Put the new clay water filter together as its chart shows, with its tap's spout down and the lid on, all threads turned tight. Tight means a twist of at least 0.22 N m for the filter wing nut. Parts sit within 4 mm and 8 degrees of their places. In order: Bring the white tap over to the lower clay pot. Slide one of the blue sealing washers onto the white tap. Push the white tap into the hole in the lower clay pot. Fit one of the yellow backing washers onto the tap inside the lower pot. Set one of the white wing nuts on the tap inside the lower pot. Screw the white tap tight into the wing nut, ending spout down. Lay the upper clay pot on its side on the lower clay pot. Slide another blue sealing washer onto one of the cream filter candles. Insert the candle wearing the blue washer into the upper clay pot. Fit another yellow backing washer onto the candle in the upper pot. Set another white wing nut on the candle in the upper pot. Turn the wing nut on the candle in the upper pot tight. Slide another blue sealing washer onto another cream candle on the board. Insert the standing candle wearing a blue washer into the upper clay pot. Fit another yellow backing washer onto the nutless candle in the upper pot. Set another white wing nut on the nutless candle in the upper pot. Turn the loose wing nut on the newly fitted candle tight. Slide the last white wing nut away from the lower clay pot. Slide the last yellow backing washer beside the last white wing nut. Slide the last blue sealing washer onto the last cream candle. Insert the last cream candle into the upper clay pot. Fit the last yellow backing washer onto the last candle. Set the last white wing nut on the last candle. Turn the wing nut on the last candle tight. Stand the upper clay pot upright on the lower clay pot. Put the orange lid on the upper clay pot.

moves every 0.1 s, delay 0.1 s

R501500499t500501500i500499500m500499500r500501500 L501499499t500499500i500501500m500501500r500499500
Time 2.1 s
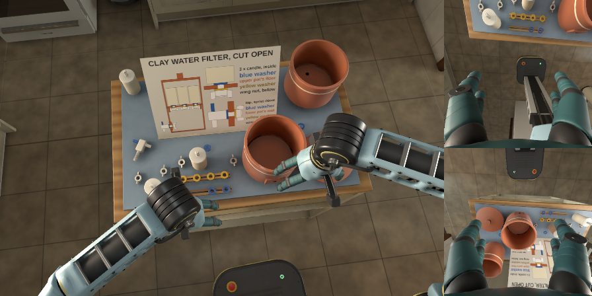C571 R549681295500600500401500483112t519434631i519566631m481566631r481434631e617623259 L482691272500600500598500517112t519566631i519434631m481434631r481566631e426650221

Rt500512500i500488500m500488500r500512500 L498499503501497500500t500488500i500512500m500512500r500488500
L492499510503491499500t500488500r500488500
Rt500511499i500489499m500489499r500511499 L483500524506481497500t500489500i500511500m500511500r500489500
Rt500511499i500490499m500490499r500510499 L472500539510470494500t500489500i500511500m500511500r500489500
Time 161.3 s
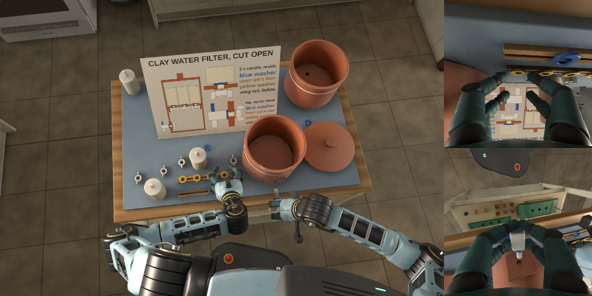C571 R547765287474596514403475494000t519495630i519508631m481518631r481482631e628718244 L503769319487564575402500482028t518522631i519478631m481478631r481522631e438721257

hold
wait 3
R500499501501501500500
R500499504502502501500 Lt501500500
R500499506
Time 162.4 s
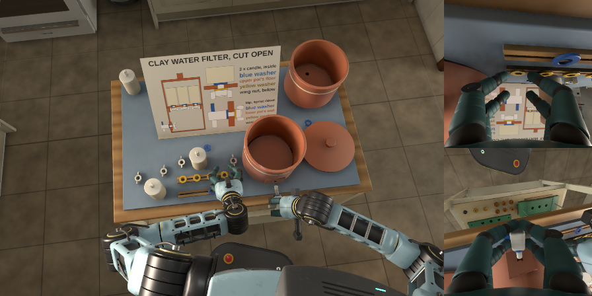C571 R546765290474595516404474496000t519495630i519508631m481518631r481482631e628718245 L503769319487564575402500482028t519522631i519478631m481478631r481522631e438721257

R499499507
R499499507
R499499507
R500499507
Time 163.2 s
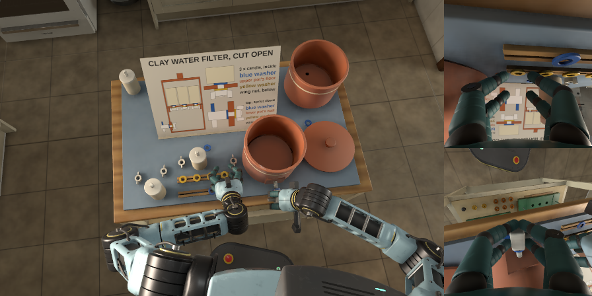C571 R546765295474595516404474496000t519495630i519508630m481518631r481482631e626718247 L503769319487564575402500482028t519522631i519478631m481478631r481522631e438721257

R499499507
R499499507
R499499507
R500499507
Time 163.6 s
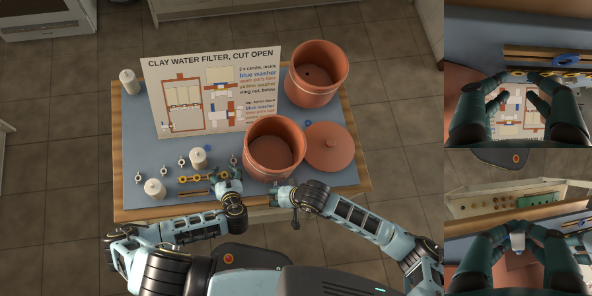C571 R546765297474595516404474495000t519495630i519508630m481518631r481482631e625718248 L503769319487564575402500482028t519522631i519478631m481478631r481522631e438721257

R500499507
R500500507
R499500506
R499500504
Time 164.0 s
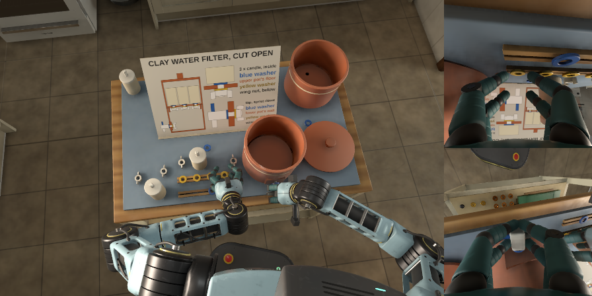C571 R545765300474595516404474496000t519495630i519508630m481518631r481482631e624718250 L503769319487564575402500482028t518522631i519478631m481478631r481522631e438721257

hold
R500499500
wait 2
Lt500497500i500502500m500503500r500497500
Lt500495500i500505500m500505500r500495500
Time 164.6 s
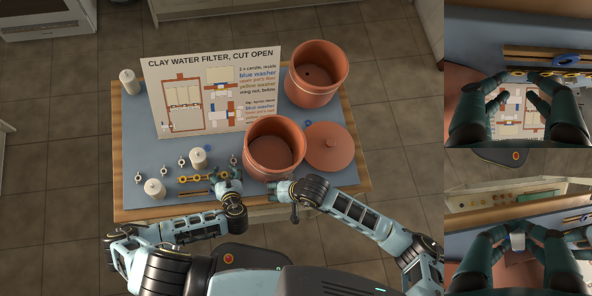C571 R545764301474595516404474495000t519495630i519508630m481518631r481482631e623718250 L503769319487564575402500482028t518522631i519478631m481478631r481522631e438721257

Lt500495500m500505500r500495500
Lt500495500i500505500m500505500r500495500
Lt500495500i500505500m500505500r500495500
Lt500494500i500505500m500505500r500495500
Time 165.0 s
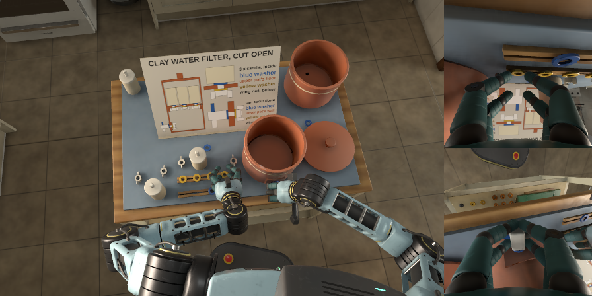C571 R545764301474595516404474495000t519495630i519508630m481518631r481482631e624718250 L503769319487564575402500482017t518517631i519483631m481484631r481516631e438721257

Lt500494500i500505500m500505500r500495500
Lt501500500i500499500m500505500r500495500
Lm500505500r500495500
Li500500499m500505500r500495500
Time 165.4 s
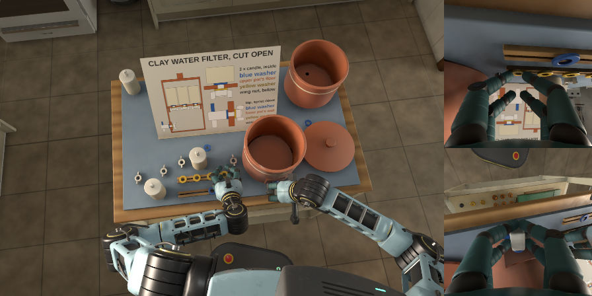C571 R545765301474595516404474495000t519495630i519508630m481518631r481482631e624718250 L503769319487564575402500482014t518514632i519484632m481490631r481510631e438721257

Lm500505500r500495500
Lt500495498i500507498m500505498r500495498
Ri500496499 Lt500493497i500510497m500507496r500493496
L500499499t500493498m500507496r500493496
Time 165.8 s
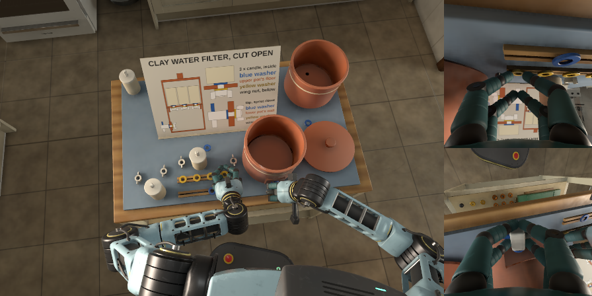C571 R545765301474595516404474495000t519495630i519508630m481518631r481482631e624718250 L503769319487564575402500482011t518513631i519486631m481493631r481506631e438721257

L500497499t500495498i500508497m500507496r500493496
L500492499499500500500t500496499i500507498m500506497r500494497
L499486499498500499500i500506498
L497474499492498494500t500498500i500503499m500508497r500492497
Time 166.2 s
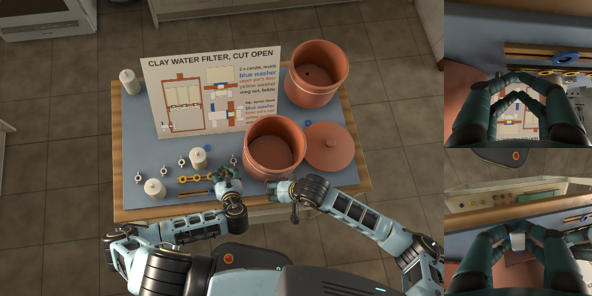C571 R545765301474595516404474496000t519495630i519508631m481518631r481482631e624718250 L503768319487565575402500482000t518508629i519493629m481494630r481506630e438721257

L494461498484496488500t500503502i500496503m500499501r500501501
L494462497483496487500t500499502i500500503m500502501r500498501
L496474497488497491500t500498501i500501502
Lt500496501i500504501
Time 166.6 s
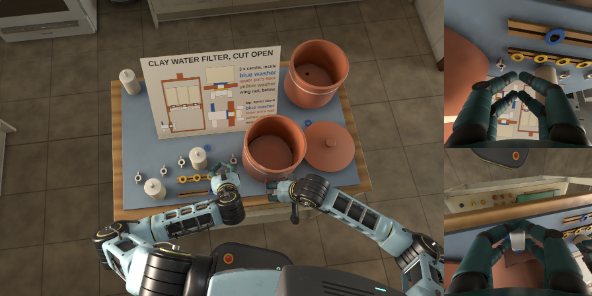C571 R545765301474595516404474495000t519495630i519508631m481518631r481482631e624718250 L502757318492576564403508478000t518508631i519492631m481493632r481507632e434718259

L500496499498499498500t500497499i500505498m500507497r500493497
Lt500492496i500513494m500515493r500485493
Lt500490495i500515492m500516492r500484492
Lt500497499i500506498m500507497r500493497
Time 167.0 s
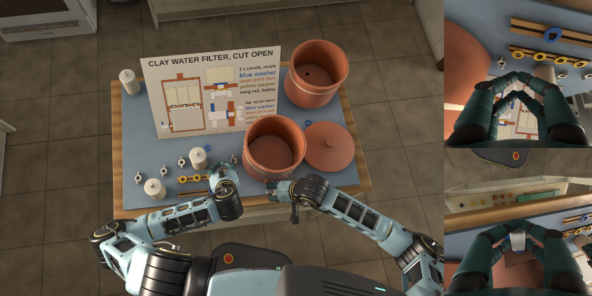C571 R545765301474595516404474495000t519495630i519508631m481518631r481482631e624718250 L501756318494579562403510477000t518505631i519494631m481494632r481506632e433716260

Lt500498499i500504498m500506497r500494497
L501502500503501502500t500502500i500500499m500501498r500499498
L502505502506502505500t500510500i500491499m500491499r500509499
L503508504510503508500t500515500i500485500m500484500r500516500
L504511506513503510500t500514500i500485500m500485500r500515500
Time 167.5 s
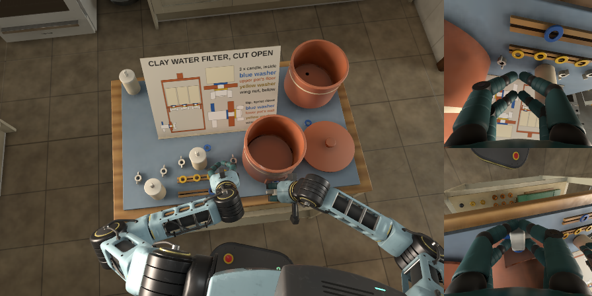C571 R545765301474595516404474495000t519495630i519508631m481518631r481482631e624718250 L502757319492576564403508478006t518512631i519490631m481490631r481510631e433717260

L504510506513503510500t500508500
L504508504511503508500i500496500
L503505502507502505500
Lt500499500m500501500r500500501
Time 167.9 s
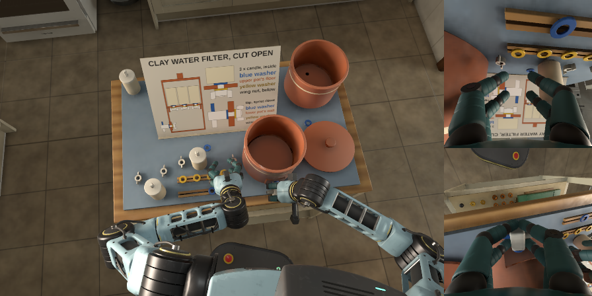C571 R545765301474595516404474496000t519495630i519508631m481518631r481482631e624718250 L503760321487566574402501482029t518523631i519478631m481478631r481522631e436719259

Lm500501500r500499500
hold
hold
L500504499
L500509499
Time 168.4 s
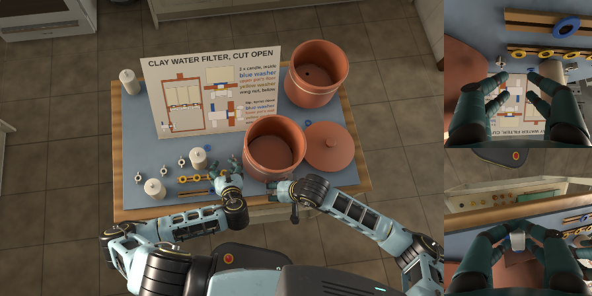C571 R545765301474595516404474495000t519495630i519508631m481518631r481482631e624718250 L503760321487564575402500483028t518522631i519478631m481478631r481522631e437720259

L500516499
Ri500497498 L500520499
L499520499
L500516498
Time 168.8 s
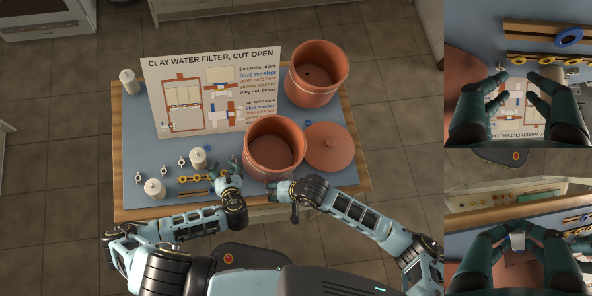C571 R545765301474595516404474496000t519495630i519508630m481518631r481482631e624718250 L503765321487564575402500482028t518522631i519478631m481478631r481522631e437721259

Ri500497499 L500510498
hold
hold
L500500499
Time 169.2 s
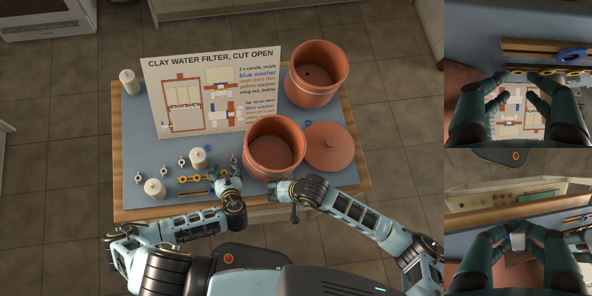C571 R545765301474595516404474495000t519495630i519508630m481518631r481482631e624718250 L503769321487564575402500483028t518522631i519478631m481478631r481522631e438721258

hold
Lt500501500
Lt500495500i500505500m500505500r500495500
hold
Lm500505500r500495500
Ri500496499 Lt500495500i500505500m500505500r500495500
Lt500495500i500499500m500505500r500495500
